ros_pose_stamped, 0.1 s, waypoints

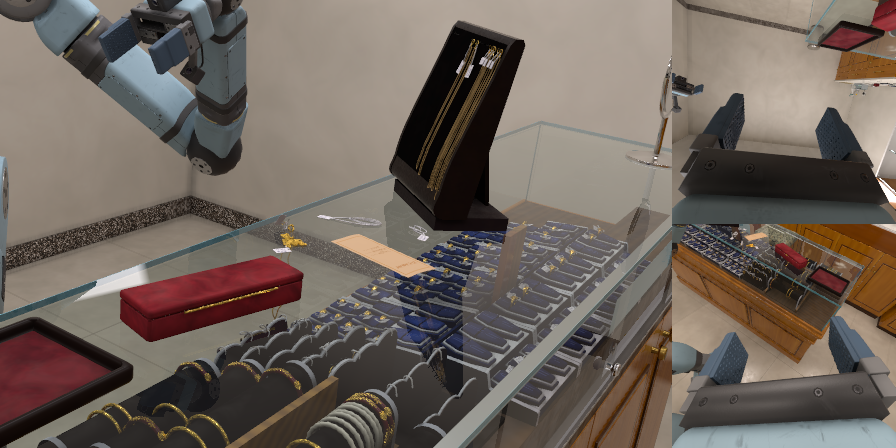R 481 -93 271, 23 92 -32, 94 -12 32, 94. L 437 480 248, 62 -63 -47, 71 70 1, 83. Camera 1540 513 421, -92 22 -34, 19 98 10
right_pose: {position: {x: 0.4808, y: -0.0928, z: 0.2710}, orientation: {x: -0.546, y: -0.603, z: -0.513, w: 0.275}}
right_gripper: {position: 0.0940}
left_pose: {position: {x: 0.4371, y: 0.4795, z: 0.2484}, orientation: {x: 0.333, y: 0.790, z: -0.197, w: 0.476}}
left_gripper: {position: 0.0829}

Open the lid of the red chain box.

right_pose: {position: {x: 0.4809, y: -0.0928, z: 0.2710}, orientation: {x: -0.546, y: -0.603, z: -0.513, w: 0.275}}
left_pose: {position: {x: 0.4930, y: 0.4997, z: 0.2226}, orientation: {x: 0.375, y: 0.825, z: -0.124, w: 0.405}}
left_gripper: {position: 0.0800}
